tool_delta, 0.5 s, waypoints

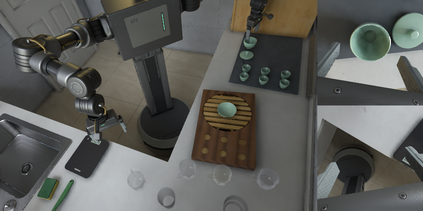R -313 713 435, 0 100 0, -94 0 -35, 110. L 485 886 1226, 0 100 0, -70 0 -71, 96. Base. Camera 1010, -12 78 61, 99 16 0

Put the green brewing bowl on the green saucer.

R500500500 L499500569500500500500 B500500500
